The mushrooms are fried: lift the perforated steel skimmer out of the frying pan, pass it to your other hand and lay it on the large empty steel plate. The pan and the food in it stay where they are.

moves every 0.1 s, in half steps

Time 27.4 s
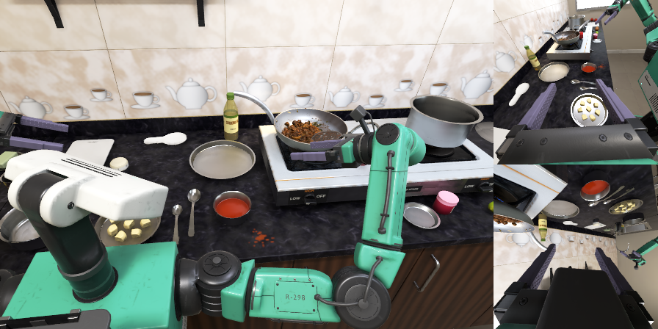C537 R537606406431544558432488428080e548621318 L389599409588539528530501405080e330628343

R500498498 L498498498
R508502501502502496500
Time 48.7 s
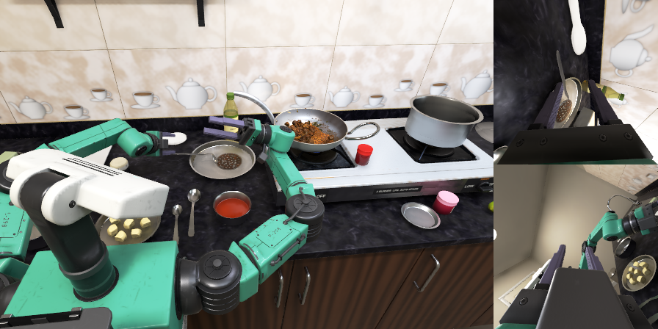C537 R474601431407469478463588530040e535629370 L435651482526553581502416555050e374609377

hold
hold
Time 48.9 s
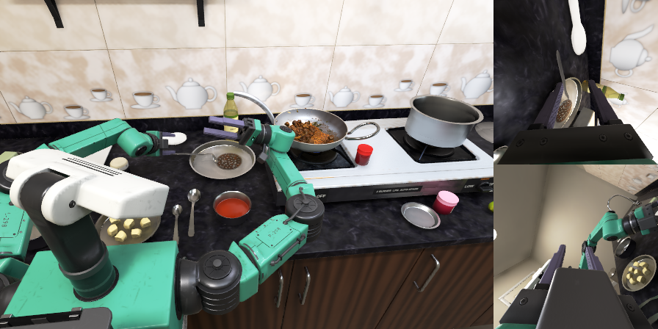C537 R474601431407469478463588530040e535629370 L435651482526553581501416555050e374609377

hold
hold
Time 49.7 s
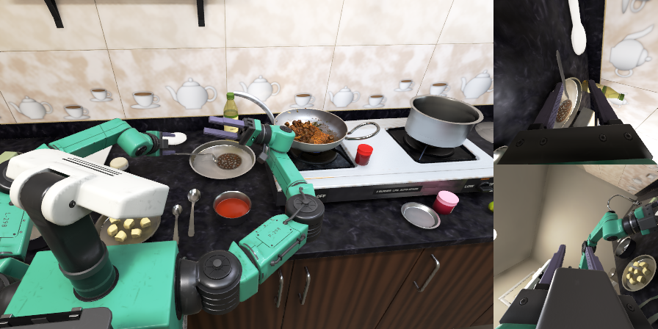C537 R474601431407469479463588530040e535629370 L435651482526553581501416555050e374609377

done
